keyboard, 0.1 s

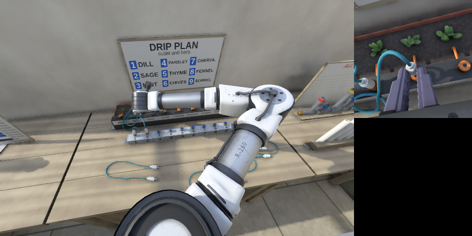R -143 445 493, -11 73 68, 99 1 15, 12. Base. Head -9 46. Camera 575, 0 72 69, 100 0 0

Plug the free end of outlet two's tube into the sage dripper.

> f2 s1 x12
